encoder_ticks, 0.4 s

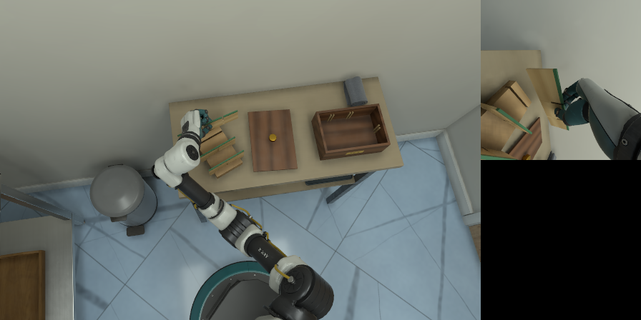R joints 42 9 94 -40 -97 -15, 519 -436 992, -27 -65 -71, 92 -38 0, 0, tips 16 42 123, 21 57 125, 4 56 123, -10 40 66, -21 39 60. Torso joints 284. Base. Camera 196 -106 2083, 15 -26 -95, -81 -58 3
2526,2154,3121,1594,940,1877,0,16,42,123,21,57,125,4,56,123,-10,40,66,-21,39,60,284,0,0,2048

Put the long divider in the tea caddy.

2523,2158,3126,1599,939,1878,0,17,51,120,20,53,124,4,52,121,-10,40,66,-21,39,60,284,-15,-19,2048
